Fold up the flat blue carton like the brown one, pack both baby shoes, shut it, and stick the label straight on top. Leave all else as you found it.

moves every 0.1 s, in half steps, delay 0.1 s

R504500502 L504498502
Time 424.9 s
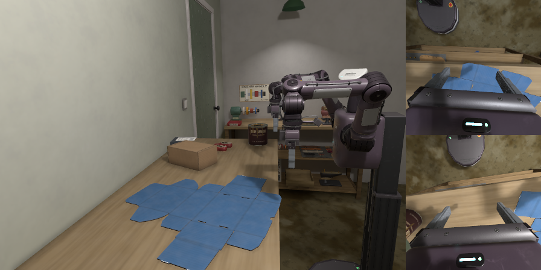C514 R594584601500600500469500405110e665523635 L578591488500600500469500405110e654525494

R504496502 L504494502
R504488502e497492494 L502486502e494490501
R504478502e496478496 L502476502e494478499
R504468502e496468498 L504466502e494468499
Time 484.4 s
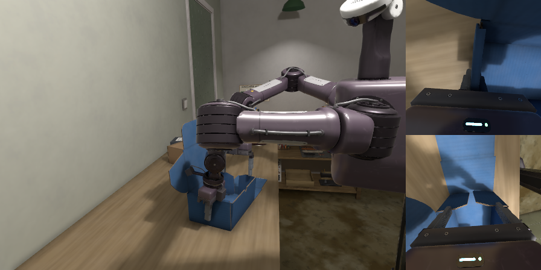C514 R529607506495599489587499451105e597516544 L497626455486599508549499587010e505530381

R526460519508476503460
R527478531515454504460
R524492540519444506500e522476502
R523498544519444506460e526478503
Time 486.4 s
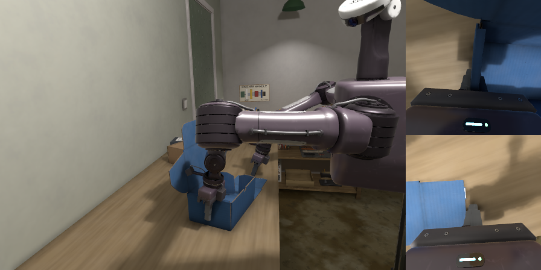C514 R554632557471594517549499587000e640534556 L497626455486599508549500587010e505530381

R492500483
R492494485
R493478489
R493458491
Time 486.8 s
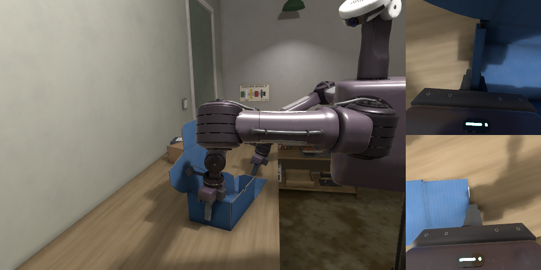C514 R553631555471594518549499587000e640534556 L497626455486599508549500587010e505530381

R490446483498500502500
R486440477
R483440470
R483450470
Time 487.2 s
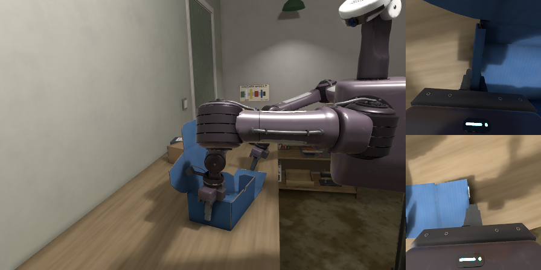C514 R552619552471594517549499587000e640531556 L497626455486599508549500587010e505530381

R498484496
R513520527
R518558536
R515578531e504514500
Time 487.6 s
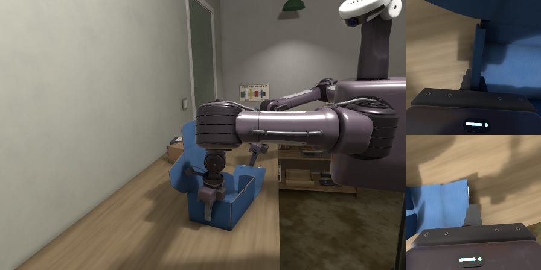C514 R552619554470594517549500587000e642533555 L497626455486599508549500587010e505530381

R512556515
hold
hold
hold
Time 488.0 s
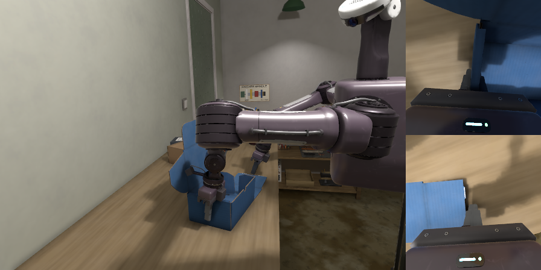C514 R554629557470594517549500587000e642534556 L497626455486599508549500587010e505530381

hold
hold
R496500500
R494500501
R496500498
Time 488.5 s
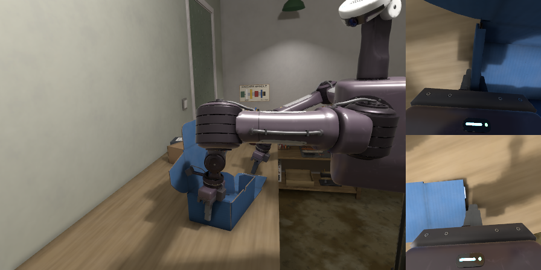C514 R554628557470594517549500587000e642534556 L497626455486599508549500587010e505530381

hold
hold
R495512494
R493524493
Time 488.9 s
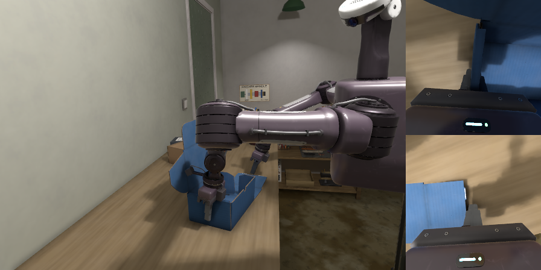C514 R553629557470594517549500587000e642534556 L497626455486599508549500587010e505530381

R493518491
R491500487498498502500
R490476483485498508500
R490450483473500515500
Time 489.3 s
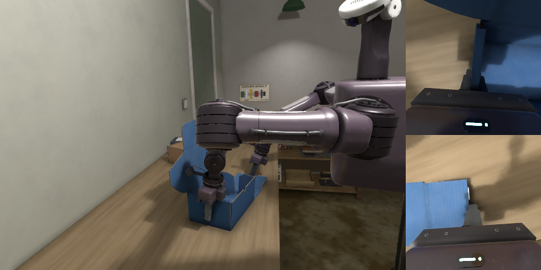C514 R552630555468594512549505587000e642534556 L497626455486599508549500587010e505530381

R485430473468500518500
R482422466466500518500
R477422458466500518500
R473426453468500520540
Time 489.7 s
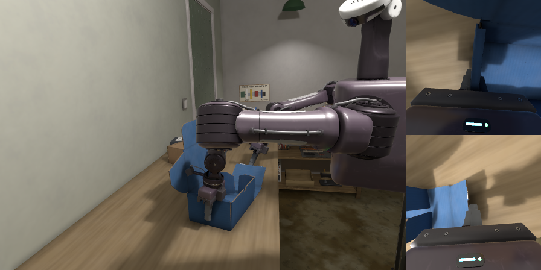C514 R548614548456589489546533582000e651534554 L497626455486599508549500587010e505530381

R473434451468500520540
R473442453468500518540
R473454453477500512540
R473464453489498507540
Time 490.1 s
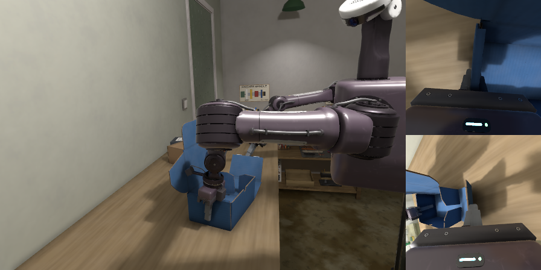C514 R543601538445578471541555573006e655535553 L497626455486599508549500587010e505530381

R472474449492498505540
R470482445492500503540
R470494443492500503540e473490507
R468504441492500505540e471488507
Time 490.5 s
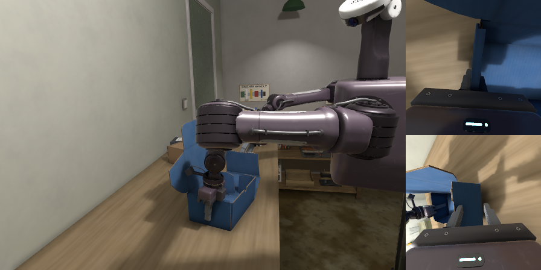C514 R536597527443575467539561569064e650533554 L497626455486599508549500587010e505530381

R468518441492500505540e465496508
R470528441492500505532
R470532441
R472532445
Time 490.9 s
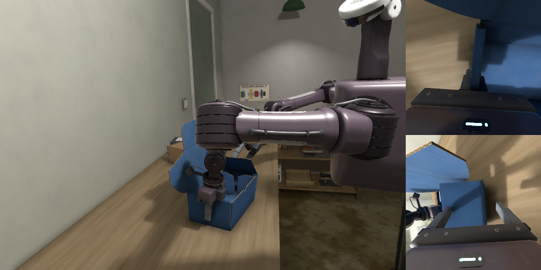C514 R529602514440571463537565566110e642533556 L497626455486599508549500587010e505530381

R482520464
hold
hold
hold
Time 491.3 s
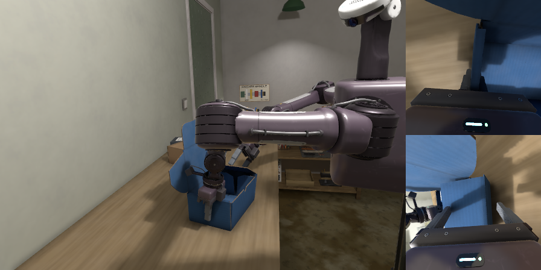C514 R527605510440571463537565566110e638534556 L497626455486599508549500587010e505530381

R494508481513498491460
R490514461526498483500
R486520459532500482500
R487528471534500482500e398470483
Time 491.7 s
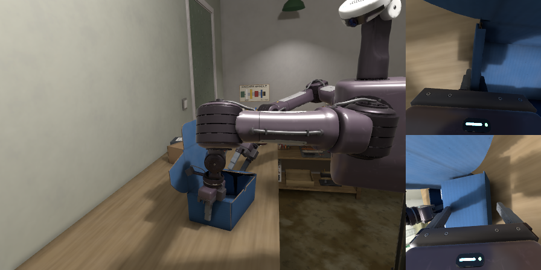C514 R525607505446579472541554574110e630532556 L497626455486599508549500587010e505530381

R492530485534500482500e401468476
R498526496534500482500
R503528506534500482500
R505530510532500482464
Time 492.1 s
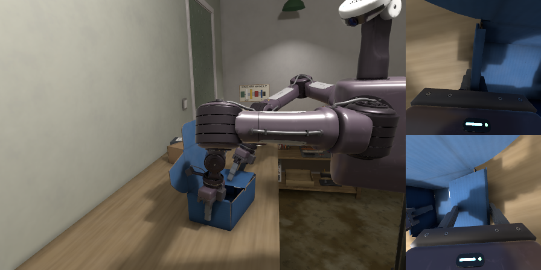C514 R524612502457590494547527584071e610525552 L497626455486599508549500587010e505530381

R505534513526500481500
R508540519522500478500
R509544523524500475500
R509550525526500475500
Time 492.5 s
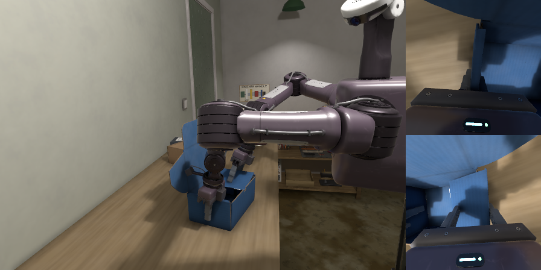C514 R524612502464593504548514587065e599522547 L497626455486599508549499587010e505530382

R509552525519498470500
R509556529508498465500
R511560531503498470500
R511566531506498477500
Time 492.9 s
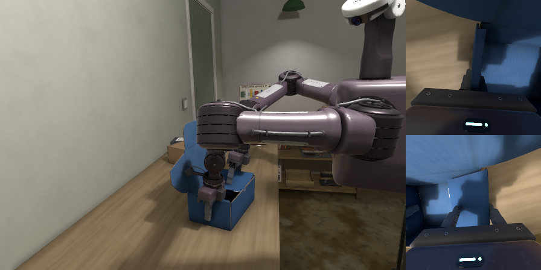C514 R523612501479598504549506587065e591521542 L497626455486599508548499587010e505531383

R497504508500500500510 L497502508
R497502508500500504500
R499504508504500500500 L499502506
R503500492504498500520
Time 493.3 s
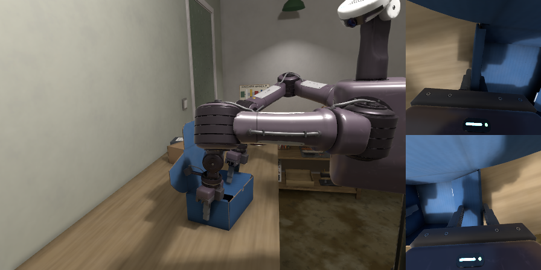C514 R523613504480598503549507587038e592521543 L496626456486599507549500587010e505530381

hold
hold
R504498498
hold
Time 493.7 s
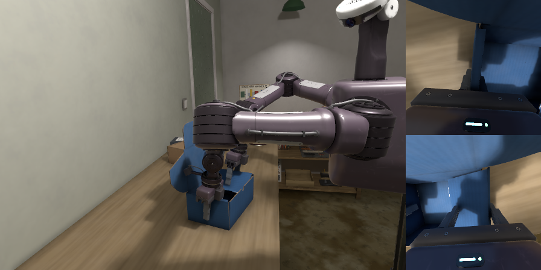C514 R522613502480598504548506587065e592521542 L496626456487599508549499587010e505530382

hold
R504508504505500493497 L506506499
R505516508509500489471 L504510500
R502512504507500493500
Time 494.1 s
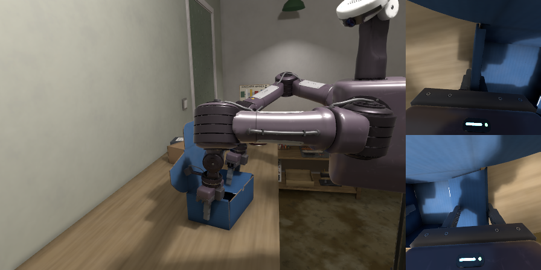C514 R523614502483598507548503587055e590521541 L496626456486599508549500587010e505530382

hold
L506512499
R499504494498500500500
R499512494498500498500
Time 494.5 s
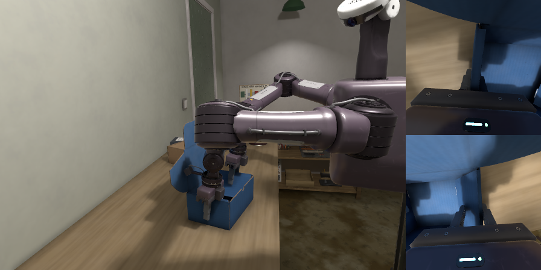C514 R523615504485598509549499587037e588521539 L496626456486599507549500587010e505530382

R499520494
R500526496498500498500
R502528498
R502528500
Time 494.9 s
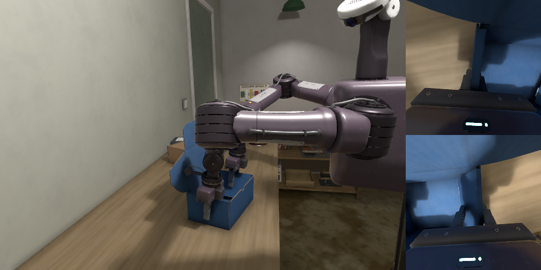C514 R524619504486599508549499587036e587523539 L496626456486599508549500587010e505530382

R502528500
R502520500
R502514500
hold
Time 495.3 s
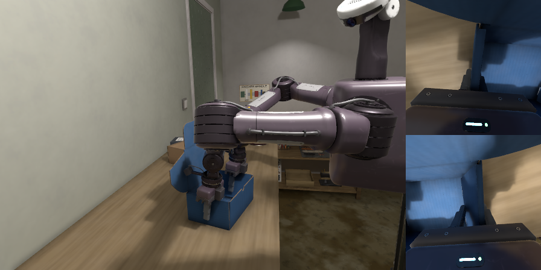C514 R524624504486599508549500587036e587526540 L496626456487599508549500587010e505530382

hold
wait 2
L502498500
hold
hold
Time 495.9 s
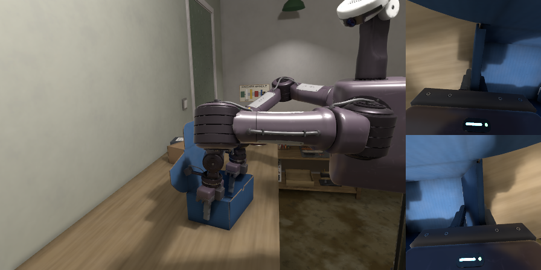C514 R524624504486599508549500587036e587526540 L496626456487599508549500587010e505530382

hold
hold
R502500504500500500490 L504504500
R501500508500500500490 L502506500
R503502508500500500490
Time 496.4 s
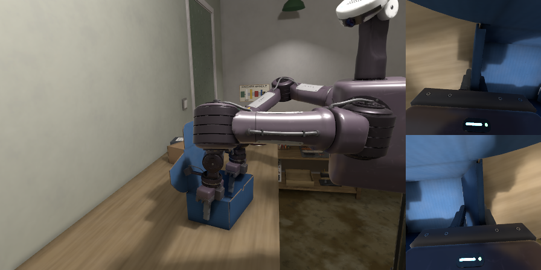C514 R523624505486599508549500587036e587526540 L496626456487599508548500587010e505530382

R505500508500500500468
R503500506
R502498504
R500498498
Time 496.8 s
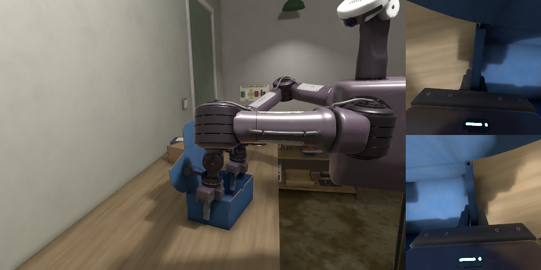C514 R524624507487599508549500587010e588526541 L496626456486599507548500588010e505530382

R502496500
hold
hold
hold
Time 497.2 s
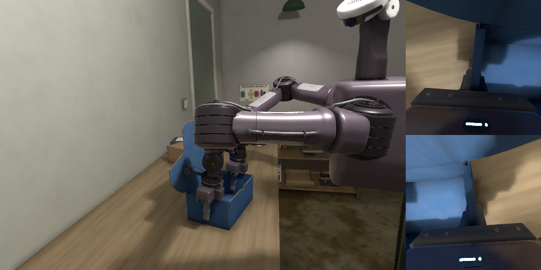C514 R524624507487599508549499587009e589526541 L496626456487599508548499588010e505530382

R502504500498500502505
R502508500
R502514500
R502522500500500500500
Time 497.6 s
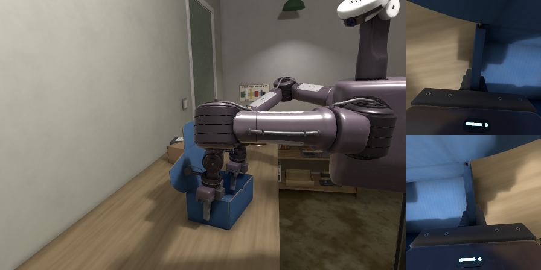C514 R524624507486599508549500587009e589526541 L496626456487599508548500588010e505530382

R502530502
R502538502
R502542502500500500505
R504542502
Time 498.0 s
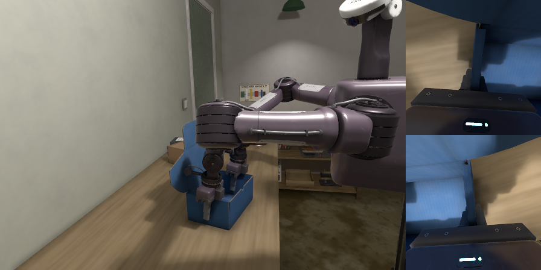C514 R524625507486599508549500587010e588527541 L496626456487599508548500588010e505531383

hold
hold
hold
R504514500 L502500500
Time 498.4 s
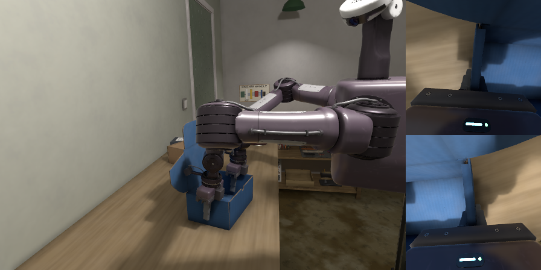C514 R524626507486599508549500587010e588527541 L496626456487599508548500588010e505531383

R504494500 L504492500
R504480498 L504480500
R506470497 L504472498
R508478495 L508478497
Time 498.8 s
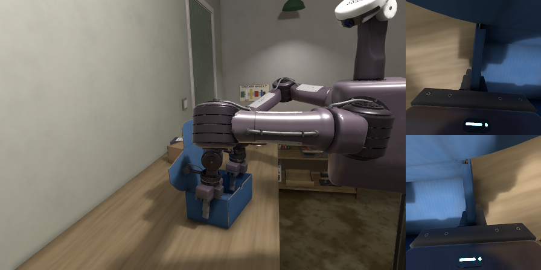C514 R524624507486599508549500587010e589526541 L495624456487599508548500587010e506530381

hold
hold
R500500500
hold
